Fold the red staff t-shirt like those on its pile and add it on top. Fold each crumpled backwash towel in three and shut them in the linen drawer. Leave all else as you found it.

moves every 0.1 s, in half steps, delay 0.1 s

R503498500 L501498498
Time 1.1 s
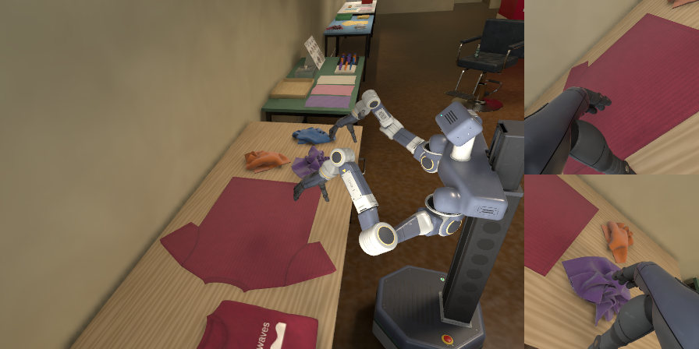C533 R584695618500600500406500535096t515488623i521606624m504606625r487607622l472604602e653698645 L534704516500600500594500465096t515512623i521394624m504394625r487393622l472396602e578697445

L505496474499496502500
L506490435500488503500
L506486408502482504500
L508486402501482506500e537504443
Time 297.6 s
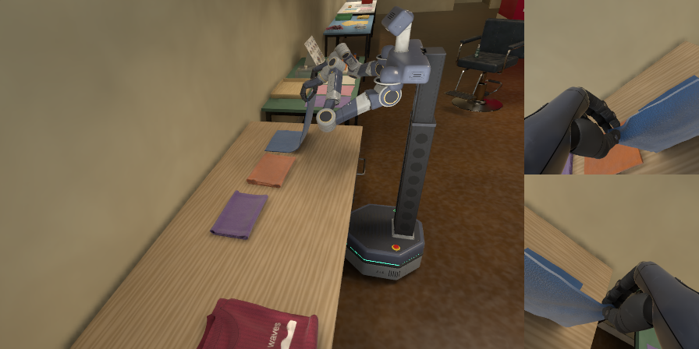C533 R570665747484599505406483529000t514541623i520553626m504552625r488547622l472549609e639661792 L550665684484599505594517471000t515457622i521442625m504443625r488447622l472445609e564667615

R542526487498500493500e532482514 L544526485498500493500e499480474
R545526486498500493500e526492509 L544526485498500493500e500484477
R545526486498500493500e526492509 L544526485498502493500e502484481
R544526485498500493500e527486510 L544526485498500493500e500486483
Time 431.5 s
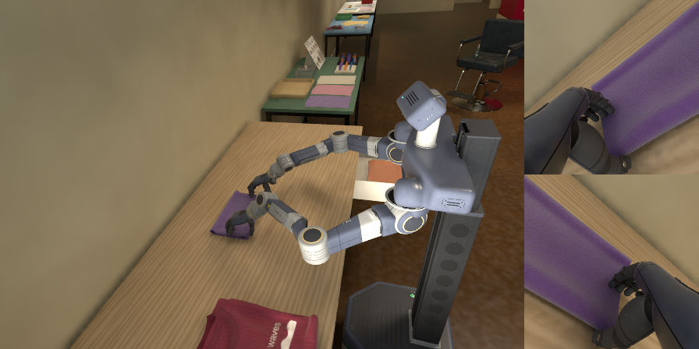C533 R477742574491600503405490529068t515505625i521588625m504588625r488590622l472591609e578689602 L459742514491600503595510470068t515495624i521412625m504412625r488411622l472409609e527689435

R503510500 L503510500
R503508500 L503508500
hold
hold
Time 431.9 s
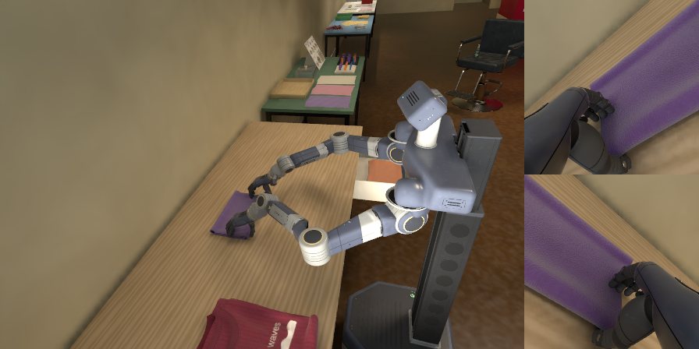C533 R477743574490599503405489529069t515505625i521589625m504589625r488590622l472591609e578691601 L459743514490599503595511470069t515495624i521412625m504411625r488411622l472409609e527690435

R497506500t500504500i500495500m500495500r500495500l500495500 L497504500500500497500t500493500i500505500m500505500r500505500l500505501
R496506502t500511500i500488500m500488500r500488500l500488500 L494504501t500486500i500512500m500512500r500512500l500512501
R493504502i500488500m500488500r500488500l500488500 L493504502i500512500m500512500r500512500l500512500
R494504501t500511500i500488500m500488500r500489500l500495500 L496504502t500490500i500512500m500512500r500511500l500510499
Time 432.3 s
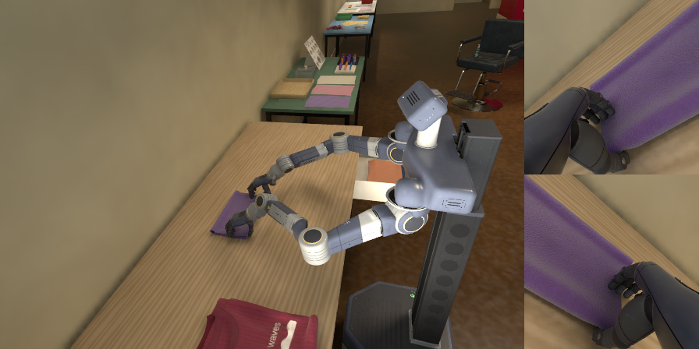C533 R476743574490599503405490529058t515510625i521583626m504583625r488582622l472582609e578691601 L458743514490599503595510470054t515487624i521417626m504417625r488418622l472418610e527691435

R497504500t500508500i500495500m500495500r500495500l500496500 L497504500t500494500i500503500m500502500r500504500l500502499
R497504500t500502500i500495500m500495500r500496500 L497506500t501485498i500508499m500503500r500503500l500501500
R497506500t500503500 L497506500t502477495i500512498m500505499r500503500l500502500
R496506502t500504499i500496499m500498500r500495500l500495500 L494506501t502479495i500512498m500506499r500504500l500504500
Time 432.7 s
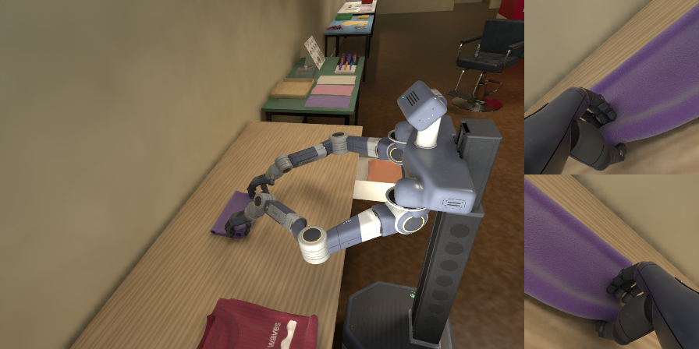C533 R475743575490599503405489529042t515518625i521575626m504575625r488574622l472576609e577691600 L456743515490599503595510470035t516475623i521425625m504424625r488425622l472423609e527690436

R496506502t501514497i500492498m500496499r500495500l500495500 L494506501i500511498m500507499r500505500l500505500
R494504501t501522495i500488498m500495499r500495500l500495500 L494506501t499497500i500506499m500505500r500505500l500505500
R493504502t501516497i500491499l500497500 L494506501t498503502i500504500r500505500l500505500
R496504502t500506499r500497500l500497500 L497504500t498505502i500501500r500504500l500504500
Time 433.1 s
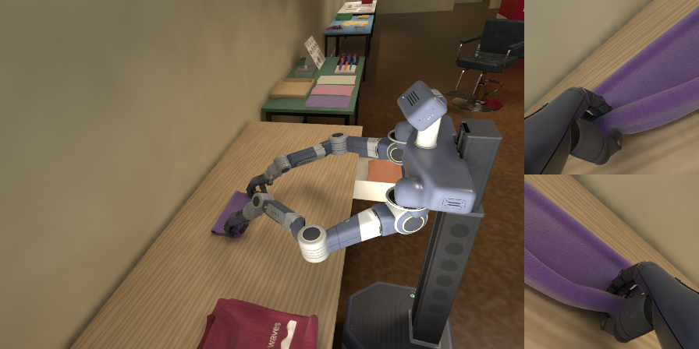C533 R473743575490599503405489529021t516533622i521568624m504570624r488569622l472571609e576691599 L454743515490599503595510470017t517463621i521433624m504430624r488431622l472429609e526691438

Rt499498501i500496500m500498501r500496500l500496500 Lt498504501m500501501r500503500l500503500
Rt499496501i500498500r500496500l500496500 L500506500t499503501r500503500l500503500
Rt499496501 L500506500t499503501i500499501
Rt500497501i500499500r500498500l500497500 Lt499503501m500499501
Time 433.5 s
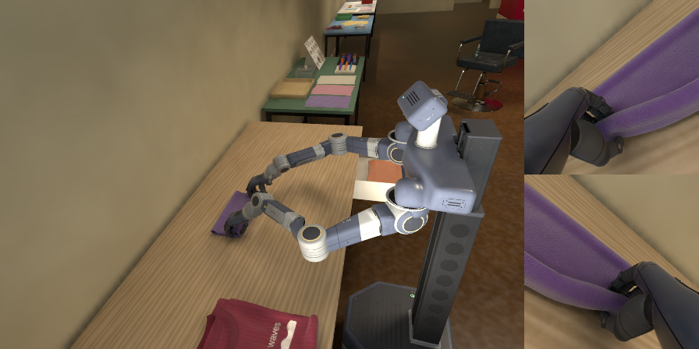C533 R473743575490599503405489529021t516531623i521566625m504567624r488564622l472567609e575691599 L454743515490599503595510470021t516469623i521434624m504432624r488435622l472433609e526690439

Rt500498501m500500501
R500506500t500505499i500497499m500499500 Lt500495499i500502500m500501501r500501500
Rt501514496i500492498m500496499r500499500 L500506500t501486496i500506499m500503500l500501500
R500506500t501520494i499489498m500495499 L498506499t502479493i500510497m500505499
R499506502 L498506499m500505499r500501500l500502500
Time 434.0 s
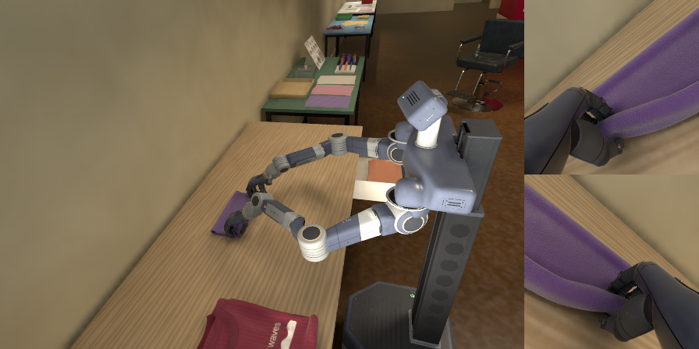C533 R472743575490599503405489529019t516532623i521565624m504566624r488563622l472564609e575691598 L454743515490599503595510470019t516468623i521435625m504433624r488436622l472434609e526690439

R499506502m500495500r500498500l501499500 L500506500i500509498m500505499r500502500
Rt500512496i500490497m500495499r500497500l501498500 L500506500
Rt500513495i500489497m500495499l500497500 Lt501486495
Rm500495499 Li499509497m500505499r500501500l500501500
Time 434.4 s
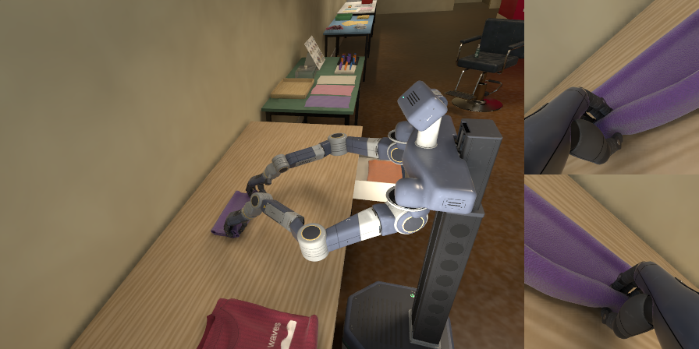C533 R472743575490599503405489529011t517538622i520563625m504564624r488560622l473563609e575691598 L453743515490599503595510470012t517463622i521437625m504435624r488438622l472436609e526690439

Rr500499500 Lt501485494r500501500
Rm500495499l500499500 Li500510497m500505499l500502500
Rt500514495i500489497m500494499r499499500 Lr500501500
R503508502l500499500
Rr500498500 Lt501484495
R503500502i500488496m501494498l500498500 L500500500500500500500r500501500
R502490501502500501500t500515494 L498490499500500503500
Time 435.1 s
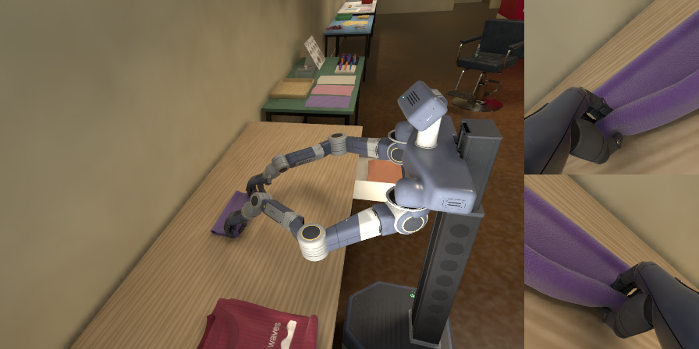C533 R471742575490599503405489529009t517538622i521562625m504562625r487558622l472560609e575690598 L453743516490599503595510470011t517463622i521437625m504436624r488439622l472438609e526690439

R500482503502500504500 L498480499t501484494i499511497m500506499r500502500l500501500
R500474503502500504500e501484506 L501472498502498504500e498486499
R502470501501500506500 L501470498501500506500t501484494m500507498e498482496
R503468500501500506500 L501470498501500506500i500512497r500502499l501501500
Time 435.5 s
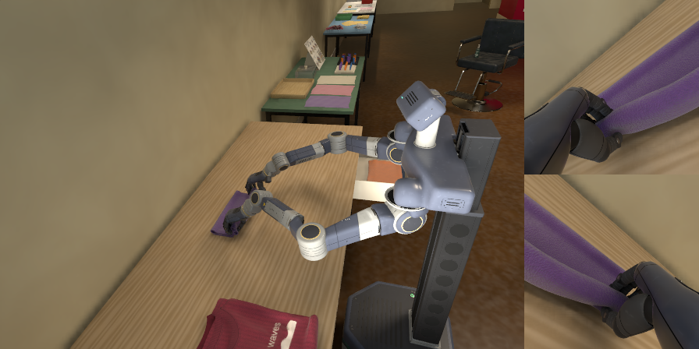C533 R471739576487599504405486529008t517538622i521562625m504562624r488557622l472558609e575689599 L452738516487599504595513471011t517462623i521437625m504436625r487440622l472439609e526689438

R502464501502500504500 L501466498501500506500t501483493
R502458501501500506500 L501458498502500507500l500501500
R503456500501500506500t500514495 L501454498502500507500t501482493i499512496m501507498r500502500l500501500
R504454501501500506500 L503454500501500506500
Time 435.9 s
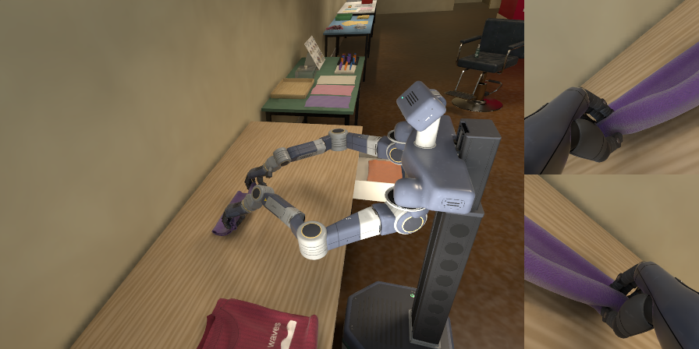C533 R471731576483598505406482529008t517539622i521562625m504562624r488557622l472558609e576686600 L452730516483598505594518471010t517462623i521437626m503437625r487442621l472440609e526686436

R504454498502500507500i499488496e504480505 L503454500501500506500i499513496l500501500e498480499
R503454500502500507500t500514495m500494498r500499500e500476503 L503454500504500505500e499476494
R508454499502500504500i499487496 L508454496502500504500m500507497
R515454496500500503500t500514495 L516454495500500503500
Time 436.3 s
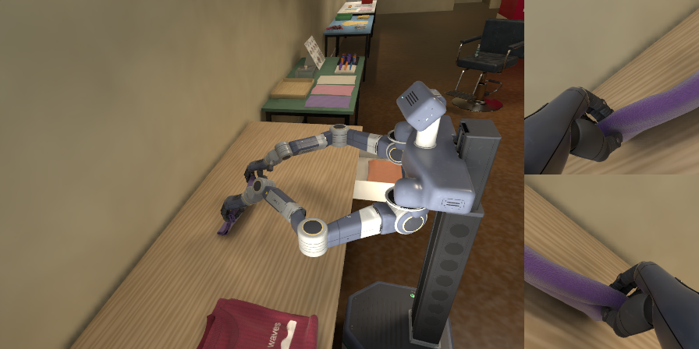C533 R471721576479597507407478529008t517539622i521562625m504562625r488557622l472558609e577681602 L452721515479598507593522471010t517462623i521437626m504437626r487442622l472441609e526681435

R519454494500500503500l500499500 L519454494500500503500t501482493m500508497
R521456496500500503500t500515494m500493498r500499500 L519456494502500504500
R521456496502500504500 L519456494502500504500r500501500
R519456494i499486495e510474507 L519456494500500503500l500501500
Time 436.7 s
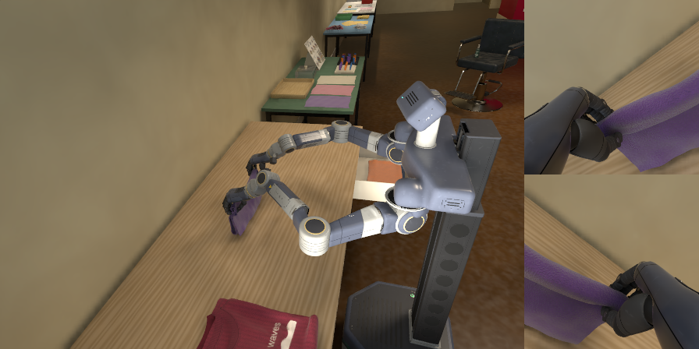C533 R474711575476597507407475529008t517539622i521562626m504561625r488556622l472558609e579677604 L456711514476597508593525471010t517462623i521437626m503437626r487443622l472441609e527677432

R514466495e505478504 L516466495e501480498
R508484499500500500500
hold
Rl501499500
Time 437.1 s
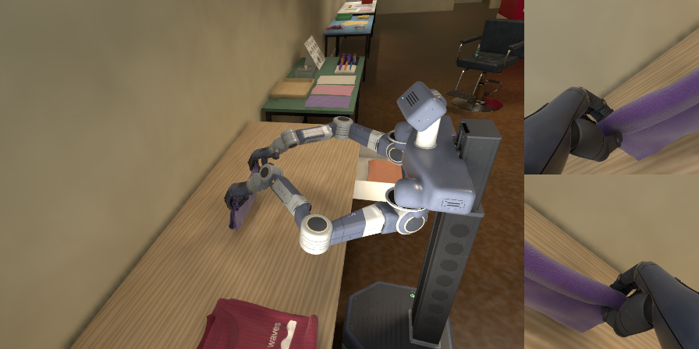C533 R477705574475597508408474528007t517539622i520562626m504561625r488555622l472558609e580673605 L458705514476597508592525471010t517462623i521437626m503437626r487443622l472442609e527673430

hold
hold
hold
hold
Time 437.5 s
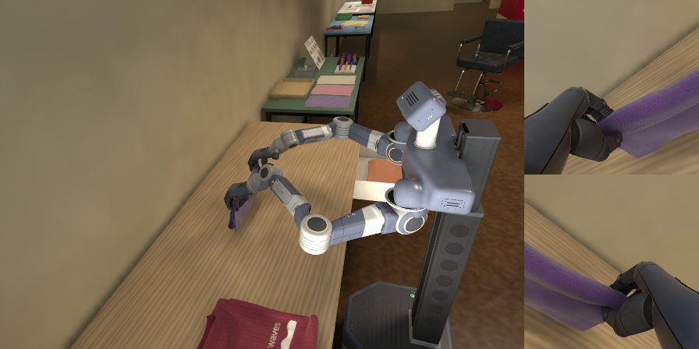C533 R476705574476597508408474528007t517539622i520562626m504561625r488555622l473557609e580673605 L458706514476597508592525471010t517462623i521437626m503437626r487443622l472442609e527674430

hold
hold
hold
hold
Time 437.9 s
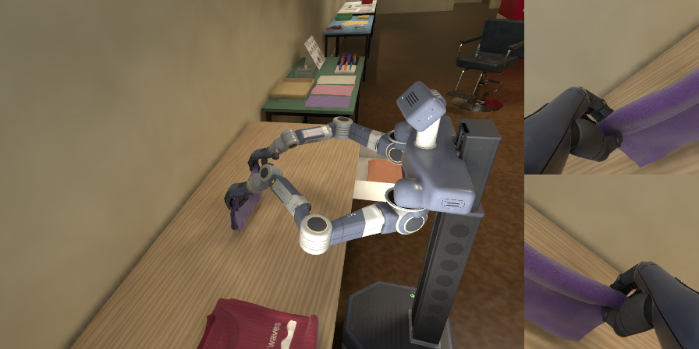C533 R476705574476597508408474528007t517539622i520562626m504561625r488555622l473557609e580673605 L458706514476597508592525471010t517462623i521437626m503437626r487443622l472442609e527674430

hold
hold
hold
hold
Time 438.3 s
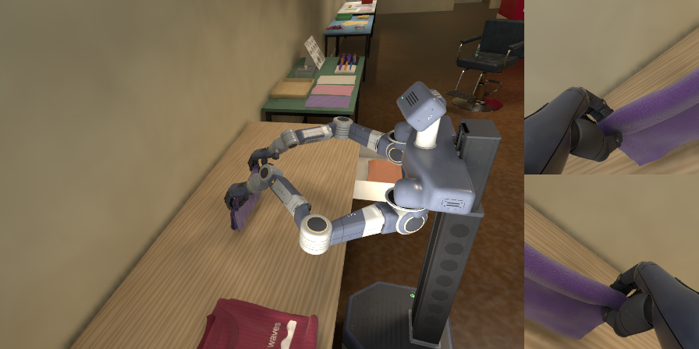C533 R476705574476597508408474528007t517539622i520562626m504561625r488555622l473557609e580673605 L458706514476597508592525471010t517462623i521437626m503437626r487443622l472442609e527674430

hold
hold
hold
hold
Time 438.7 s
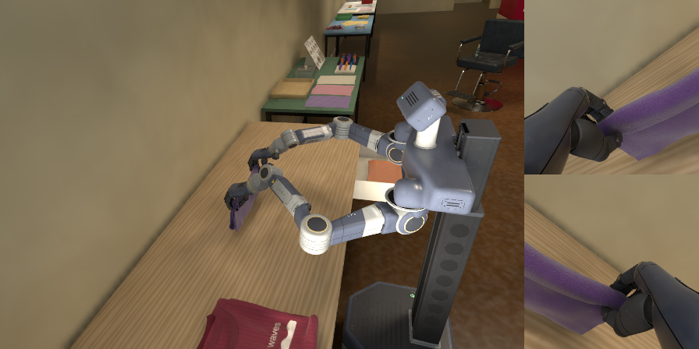C533 R476705574476597508408474528007t517539622i520562626m504561625r488555622l473557609e580673605 L458706514476597508592525471010t517462623i521437626m503437626r487443622l472442609e527674430

hold
hold
hold
hold
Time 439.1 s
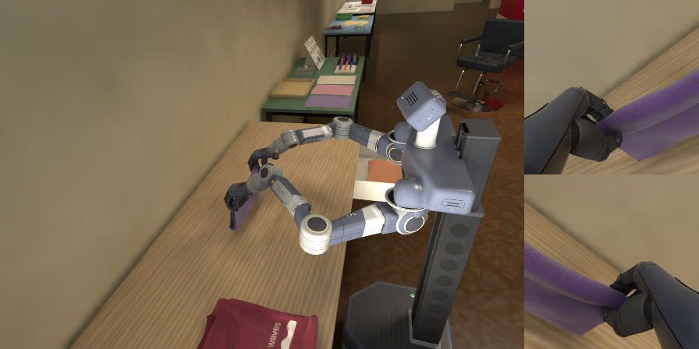C533 R476705574476597508408474528007t517539622i520562626m504561625r488555622l473557609e580673605 L458706514476597508592525471010t517462623i521437626m503437626r487443622l472442609e527674430

hold
hold
hold
hold
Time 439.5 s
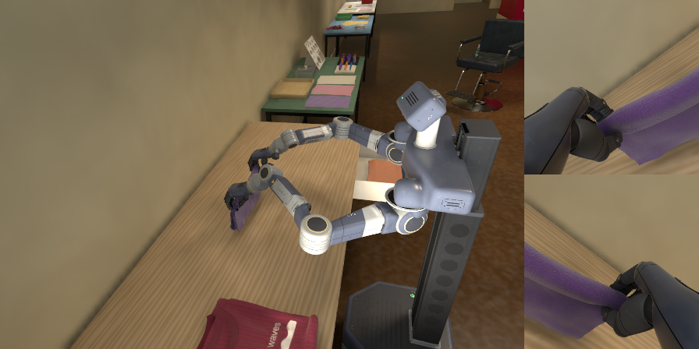C533 R476705574476597508408474528007t517539622i520562626m504561625r488555622l473557609e580673605 L458706514476597508592525471010t517462623i521437626m503437626r487443622l472442609e527674430

hold
hold
hold
hold
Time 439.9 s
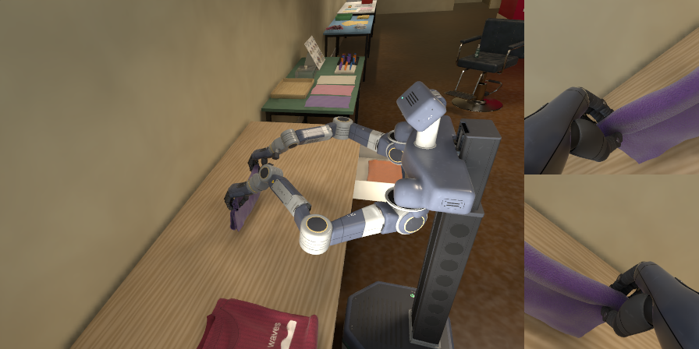C533 R476705574476597508408474528007t517539622i520562626m504561625r488555622l473557609e580673605 L458706514476597508592525471010t517462623i521437626m503437626r487443622l472442609e527674430

hold
B499498500
B497494500
B494490500
